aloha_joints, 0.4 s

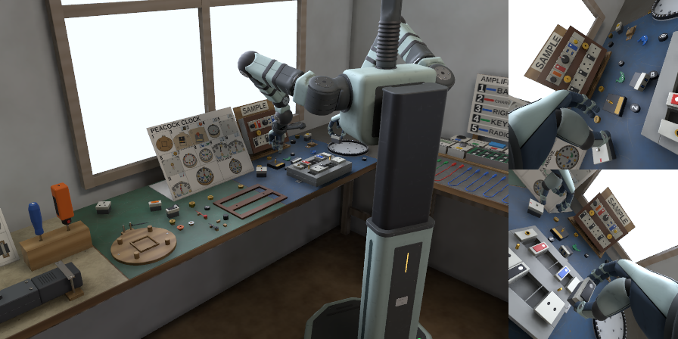R joints 129 -1 22 123 8 30 -13, 451 -56 157, 1 1 -100, 91 40 1, 40, tips 13 13 104, 20 65 105, 5 65 105, -8 36 47. L joints 111 34 36 114 32 35 -22, 496 199 112, 0 0 -100, -100 0 0, 34, tips 12 -16 104, 20 -63 105, 5 -63 105, -8 -34 56. Torso joints 815. Base. Camera -1175 841 800, 87 -28 -40, -31 -95 -2
[1.936, 0.595, 0.625, 1.998, 0.561, 0.605, -0.380, 0.42, 0.012, -0.016, 0.104, 0.020, -0.063, 0.105, 0.005, -0.063, 0.105, -0.008, -0.034, 0.056, 2.247, -0.016, 0.381, 2.150, 0.139, 0.519, -0.222, 0.49, 0.013, 0.013, 0.104, 0.020, 0.065, 0.105, 0.005, 0.065, 0.105, -0.008, 0.036, 0.047, 0.815, 0.000, 0.000, 0.000]

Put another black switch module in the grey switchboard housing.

[1.939, 0.602, 0.621, 1.998, 0.553, 0.602, -0.394, 0.42, 0.013, -0.017, 0.104, 0.020, -0.062, 0.106, 0.006, -0.062, 0.105, -0.008, -0.034, 0.056, 2.051, -0.161, 0.425, 2.116, 0.235, 0.706, -0.077, 0.30, 0.014, 0.036, 0.099, 0.019, 0.054, 0.103, 0.005, 0.054, 0.102, -0.008, 0.036, 0.047, 0.815, 0.000, 0.000, 0.000]
